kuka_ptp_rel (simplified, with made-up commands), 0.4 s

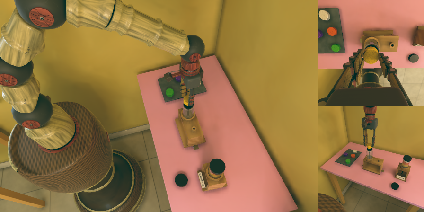R joints 9 15 24 91 1 51 -5, 601 -84 250, -1 1 -100, -8 -100 -1, 40. Torso joints 264. Base. Camera 369 -556 1035, 11 52 -85, 93 -35 -9

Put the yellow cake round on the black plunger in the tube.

PTP_REL {A1 0.16, A2 -0.06, A3 0.10, A4 0.11, A5 -0.06, A6 -0.30, A7 -0.03}
GRIP(39.3)
